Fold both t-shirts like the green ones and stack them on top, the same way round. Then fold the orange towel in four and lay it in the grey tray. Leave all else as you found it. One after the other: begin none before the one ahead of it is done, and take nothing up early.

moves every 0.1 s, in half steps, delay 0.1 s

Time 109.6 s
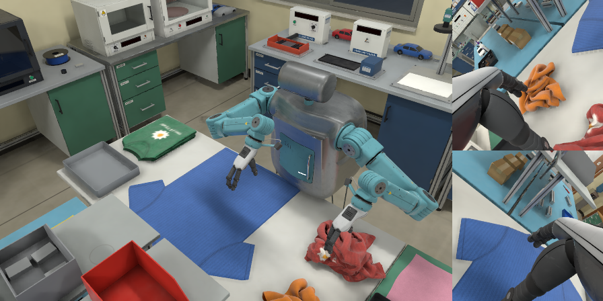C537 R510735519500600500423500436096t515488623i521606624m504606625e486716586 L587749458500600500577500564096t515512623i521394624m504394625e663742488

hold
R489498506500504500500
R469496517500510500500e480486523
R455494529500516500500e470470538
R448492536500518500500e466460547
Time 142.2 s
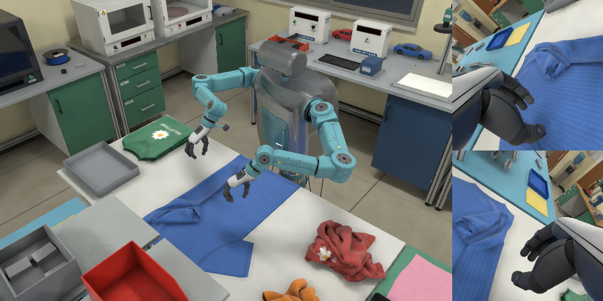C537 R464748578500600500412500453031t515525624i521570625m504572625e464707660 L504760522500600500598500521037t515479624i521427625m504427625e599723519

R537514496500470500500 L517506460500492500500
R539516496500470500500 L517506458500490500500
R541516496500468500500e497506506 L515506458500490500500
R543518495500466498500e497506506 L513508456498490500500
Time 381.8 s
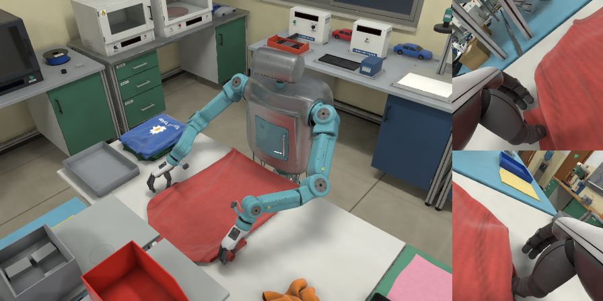C537 R414795576490597479405484473045t515517624i521577625m504577625e455762665 L493796481491600502563504578039t515480625i521426625m504426625e580754527

Lt500502500
hold
R500506500
Lt500502500
hold
hold
Lt500502500
hold
Rt501500501
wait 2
R498508500 Lt500497500i500504500m500505500
L500506502t500496500
R500508500t500499500 Li500504500
L500506500t500497500i500504500m500505500
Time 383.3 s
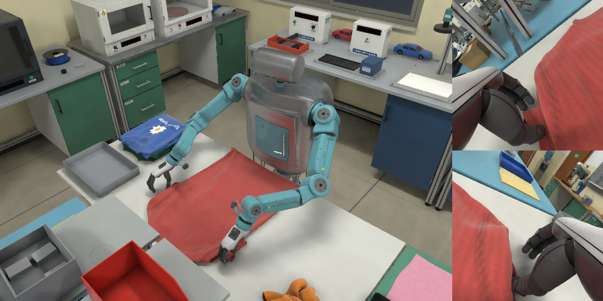C537 R413795576490597479405485473044t516517625i521577625m504577625e455762665 L493796481491600502563504578035t515479624i521428625m504429625e580754527

Lt500497500i500504500
L500508500t500497500i500504500m500504500
Lt500497500i500504500m500505500
Lt500496500i500504500
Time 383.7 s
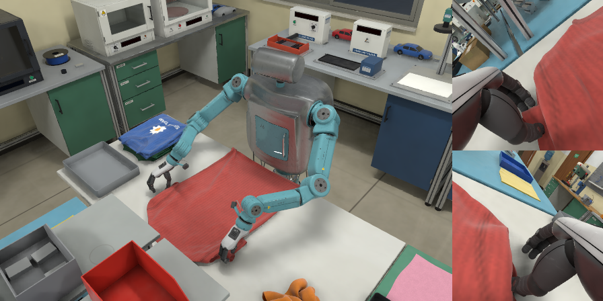C537 R414795576490597479405485473044t515517625i521577625m504577625e455762665 L493796481491600502563504578028t515477624i521433625m504434625e580754527

Li500504500m500505500
Lt500496500i500504500m500505500
Rt499498500 L498510498t500496500i500504500m500505500
Lt500496500i500504500m500505500
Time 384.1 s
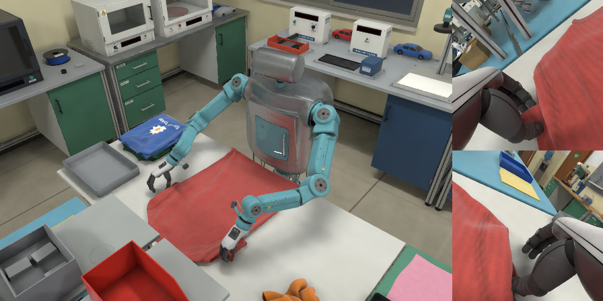C537 R414795576490597479405485473044t516517625i521577625m504577625e455762665 L493796481491600502563504578020t515474624i521438625m504439625e580754527

Rt499498499 L500508498t500496500i500505500m500505500
Lt500496500i500505500m500505500
Lt500496500i500505500m500505500
Rt499498500 Lt500496500i500505500m500505500
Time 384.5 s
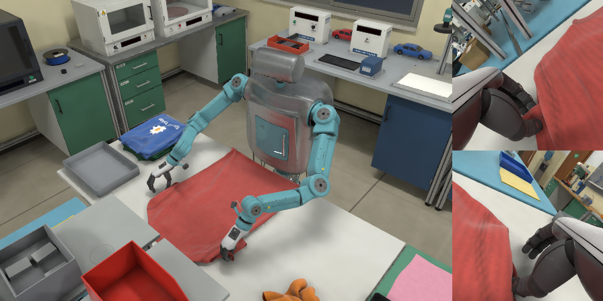C537 R414795576490597479405485473045t515517624i521577625m504577625e455762665 L493796481491600502563504578011t515470624i521443625m504445625e580754527

Lt500495500i500505500m500506500
Rt499498501 Lt500495500i500506499m500506499
L500510500t500495500i500506499
Lt500498499i500502499m500502499
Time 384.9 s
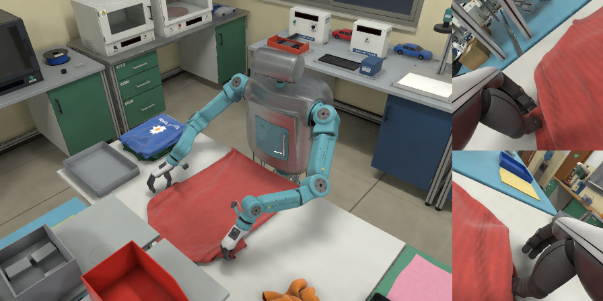C537 R414796576490597479405484473045t515517624i521577625m504577625e455762665 L493796481491600502563504578003t515467625i521448626m504450626e580754527

L500510500t501486496i499509497m501506497
Lt502474490i498517492m501510495
Lt504466486i497520490m501513493
hold
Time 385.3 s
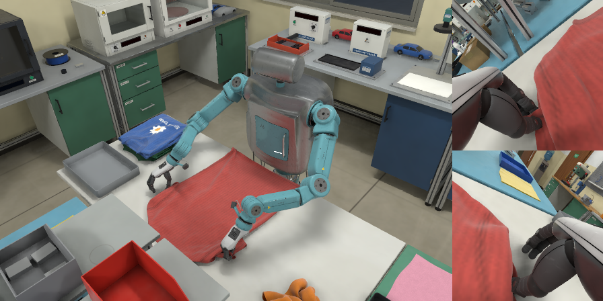C537 R414795576490597479405485473045t515517624i521577625m504577625e455762665 L493796481491600502563504578001t515467625i521451625m504452626e580754527

hold
L500508500t504467485
Li497521489
L502508502
hold
L502510502
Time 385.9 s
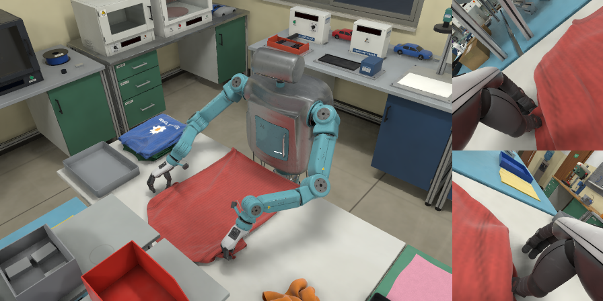C537 R414795576490597479405485473045t515517624i521577625m504577625e455762665 L493796481491600502563504578000t516466624i521450626m505451626e580754527

hold
hold
L502510502
L504510503
hold
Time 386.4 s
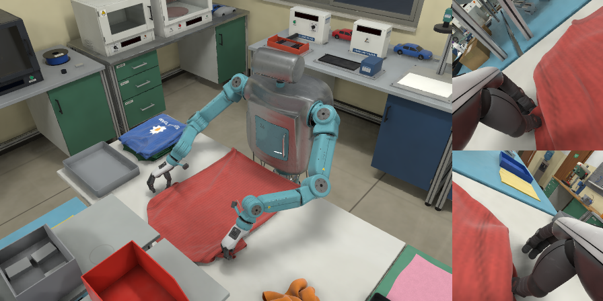C537 R414795576490597479405485473045t515517624i521577625m504577625e455762665 L493796481491600502563504578000t515466624i521450626m505451626e581754527

L504510503
hold
hold
L502512500
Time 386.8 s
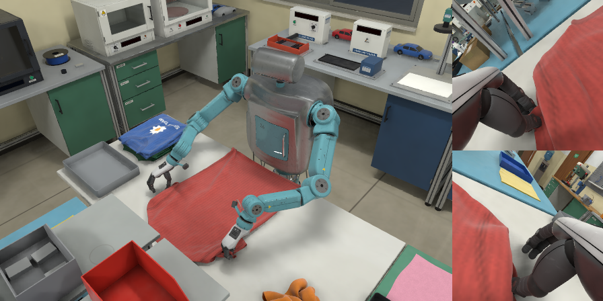C537 R414795576490597479405485473045t515517624i521577625m504577625e455762665 L494796482491600502563504578000t515465624i521450626m505451626e581755527

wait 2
R493508505t499497501 L507508497500498498500
R484508512 L511506492498496498500
R477508517 L514502486498494498500
R475508518t497500500 L516500486497494495500
R471508518 L517498484497494495500
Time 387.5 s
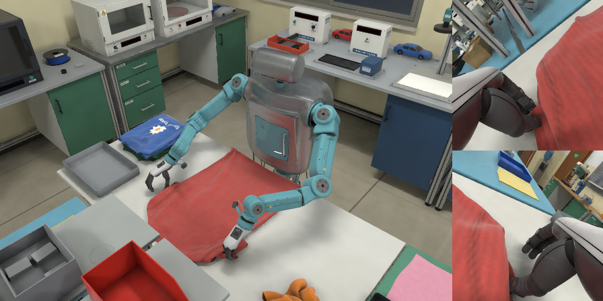C537 R411795578490597479405485473047t516514625i521577625m504577625e454761666 L496796480492600501561504579000t515466624i521450626m505451626e582755527

R467508517500500502500 L519496485496492497500
R465508517t497501499 L521496483496492497500
R463510514t497502499 L523498483497492495500
R458508511 L523498483499490496500
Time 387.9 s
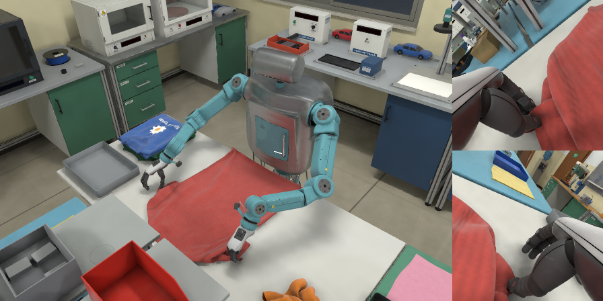C537 R405795581490597478405484473047t516515625i521577625m504577625e453760669 L500795477494600498557505582000t515466624i521450626m505451626e584754526

R456508511 L525498486498490498500
R456508509 L525498486498492498500
R458508508 L525498486499492496500
R461508506 L523500485498492498500
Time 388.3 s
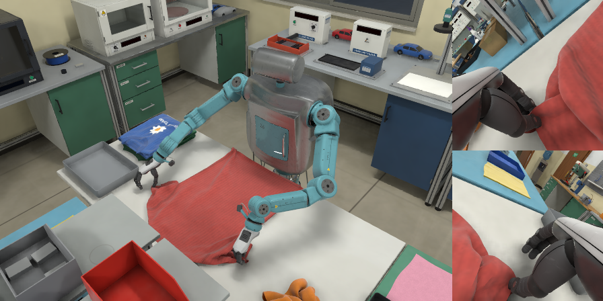C537 R396795583490597479405484473045t515517624i521577625m504577625e451758668 L506795474497600497551505586000t515466624i521450626m505451626e587754525

R463508504t498501500 L521502485498492498500
R465508503 L521502485500492500500
R467508501 L518500487500494500500
R472508500 L516500490500496500500
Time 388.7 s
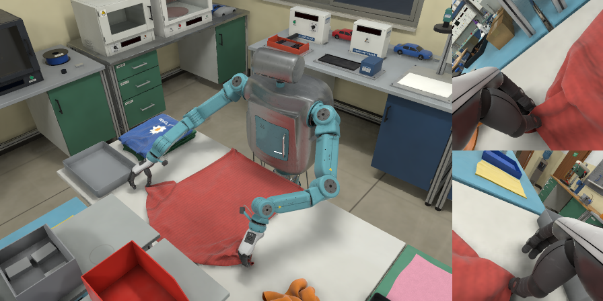C537 R388795583490597479405485473045t515517624i521577625m504577625e450755666 L510795471498600496546505589000t515466624i521450626m505451626e589754525

R478506500 L511500492500496500500
R486506500
Rt499501500
R498508502 L500500498
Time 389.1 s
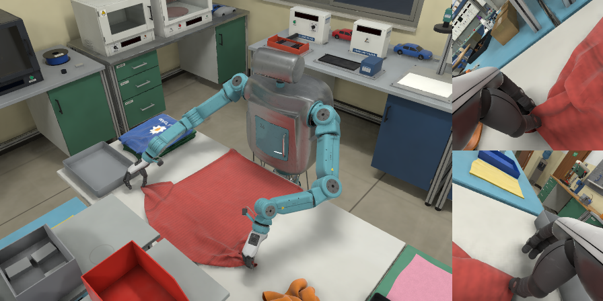C537 R384795583490597479405484473045t514517624i521577625m504577625e450754663 L513795469498600496544505590000t515466624i521450626m505451626e591754525

hold
Rt500501501
hold
R498506502t500502500i500499500m500498500
R500488500t501502500m500499500
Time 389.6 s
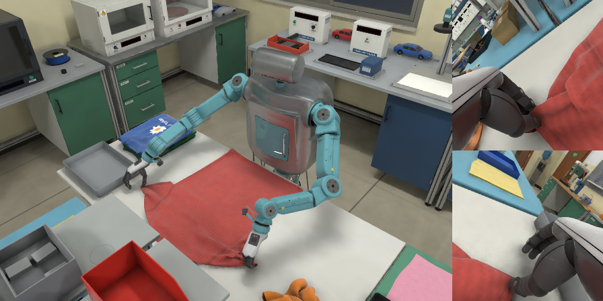C537 R384795583490597479405484473045t514517625i521577625m504577625e450754663 L513794469498600496544505590000t515466624i521450626m505451626e591754525

R502466500t501512498i500493499m500496499e491484509
R506446499502494500500t500503500i500497500m500497500
R512442500504488499500t501509498i500495499m500496499
R528444500507482497500t500497501i500501501m500500501
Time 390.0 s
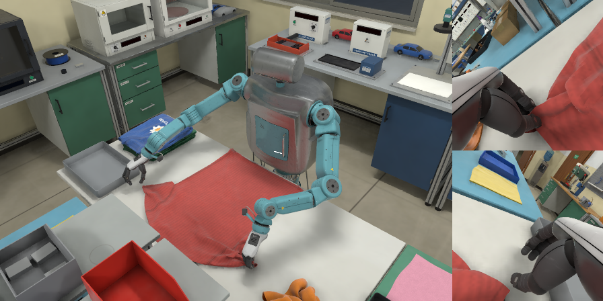C537 R385787583491597480406485470034t515524624i521572625m504573625e448751665 L513794469498600496544505590000t515466624i521450626m505451626e591754525

R545446499509476497500i500500501m500499500
R564448502513472496500i500501501
R583450501513472496500t500498500
R595454501513470496500
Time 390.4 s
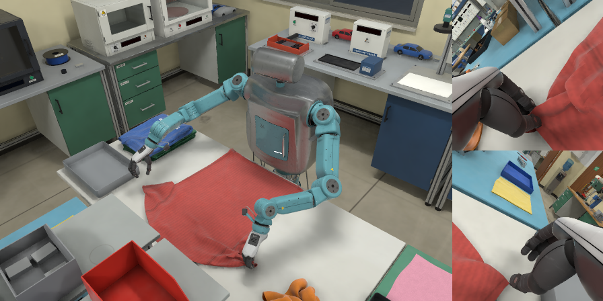C537 R396776584495599485412489453036t515522625i521572626m504572625e445747669 L513795469498600496544505590000t515466624i521450626m505451626e591754525

R599460500513468496500
R597468499513466496500
R593474499511466498500
R589476498506464499500
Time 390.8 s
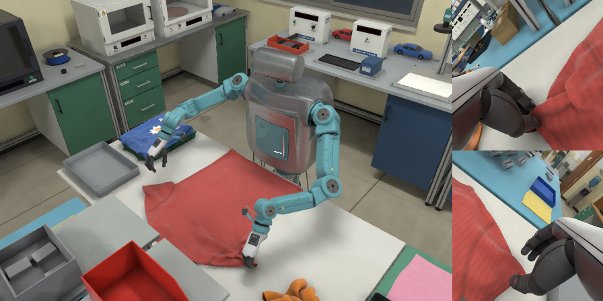C537 R417768584499600494426495433036t515521624i521572626m504572625e444745672 L513795469498600496544505590000t515466624i521450626m505451626e591754525

R587478498504464499500e495490507
R585482497504466499500
R585484497504466499500 L500500500
R582486497504468499500
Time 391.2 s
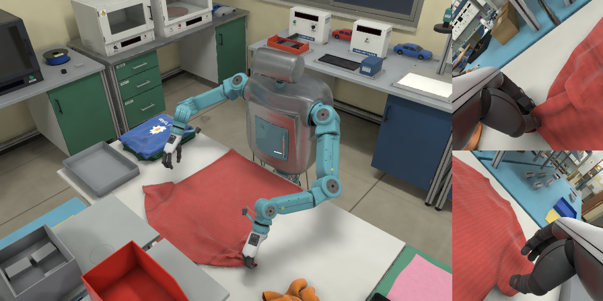C537 R435764584500600497445497416036t515521624i521572626m504572625e444744674 L513795469498600496544505590000t515466624i521450626m505451626e591754525

R576488496502470500500
R569492497502472500500
R565494496502474500500
R559496497504478501500
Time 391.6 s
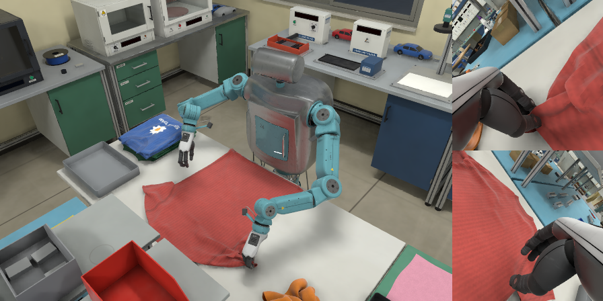C537 R451761584500600499465499406036t515521624i521572626m504572625e444744672 L513795469498600496544505590000t515466624i521450626m505451626e591754525

R549500498504482499500
R531500499502488498500
hold
hold
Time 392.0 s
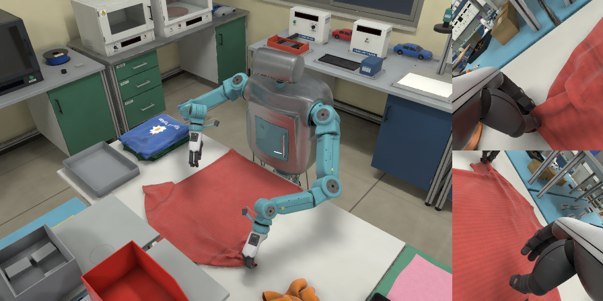C537 R460761583500600501476500403036t515521624i521572626m504572625e444744668 L513795469498600496544505590000t515466624i521450626m505451626e591754525

hold
B499500500
L497500495 B497500500
R500500500 L493500493 B495500500
L487500490 B493500500
L484502485 B490500500
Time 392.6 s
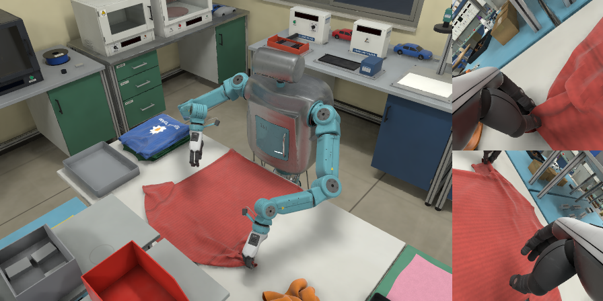C537 R461761584500600501476501403036t515521624i521572626m504572625e445744669 L513795469498600496544505590000t515466624i521450626m505451626e591754525

L482500483 B488500500
L483498481 B486500501
L479500480 B486500501
L479500480 B486500500
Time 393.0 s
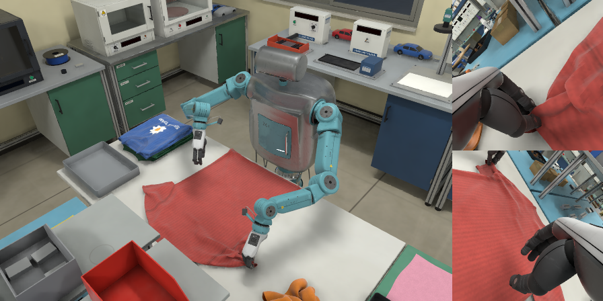C537 R464761588500600501476501403036t515521624i521572626m504572625e448744673 L513795469498600496544504590000t515466624i521450626m505451626e589752529

L479500480 B486500500
L481500481 B487500500
L484500483 B488500500
L486502488 B491500500
